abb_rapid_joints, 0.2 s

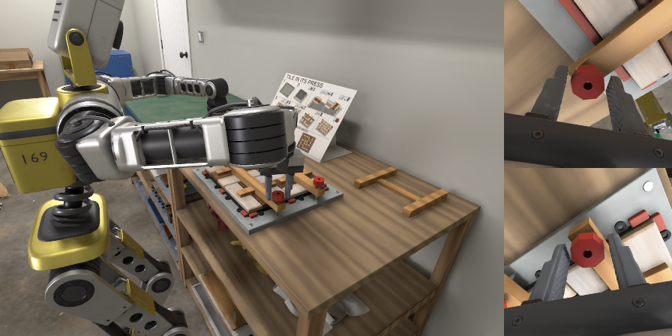R joints 107 43 -114 102 -80 76 -21, 451 -196 935, 0 0 -100, -97 25 0, 42. L joints 81 43 -80 111 85 -96 21, 410 157 936, 0 0 -100, -72 -70 0, 42. Torso joints 394. Base. Camera 93 -768 1364, 39 80 -46, 90 -43 2
T_ROB_R: MoveAbsJ [107.2,43.3,-113.5,101.6,-79.9,76.5,-20.9], vmax, fine, tool0;
T_ROB_R: g_MoveTo 41.7;
T_ROB_L: MoveAbsJ [81.4,43.3,-80.2,110.7,85.4,-95.9,20.7], vmax, fine, tool0;
T_ROB_L: g_MoveTo 41.7;
Set_torso [394.2];
Set_base [0.0,0.0,0.0];

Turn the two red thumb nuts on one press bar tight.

T_ROB_R: MoveAbsJ [107.0,43.5,-113.0,101.6,-80.1,76.8,-50.4], vmax, fine, tool0;
T_ROB_L: MoveAbsJ [81.6,43.4,-80.1,110.5,85.9,-95.7,49.9], vmax, fine, tool0;
Set_torso [393.2];
